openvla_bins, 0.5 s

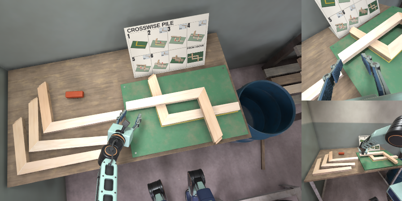R -93 74 966, 22 -46 86, 96 24 -11, 64. Base. Camera 1061, -2 -28 -96

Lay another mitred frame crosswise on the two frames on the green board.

60 160 120 128 102 51 118 128 128 128
